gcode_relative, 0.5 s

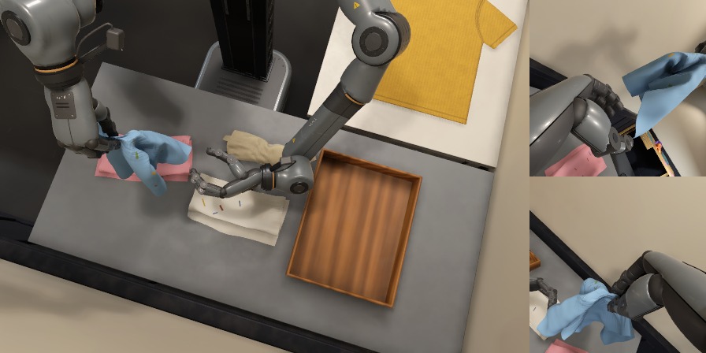R 611 32 511, -2 10 -99, 97 26 1, 0, tips 16 36 124, 24 53 125, 6 51 126, -13 48 121. L 562 151 289, -30 -95 8, -95 30 0, 44, tips 17 -17 123, 26 -77 125, 6 -77 124, -15 -77 121. Base. Camera 721 349 1165, -19 -6 -98, -30 95 0

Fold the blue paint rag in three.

T2 G91 G1 X-15.9 Y-38.3 Z3.8 A0.0 B0.0 C0.0 S43.8
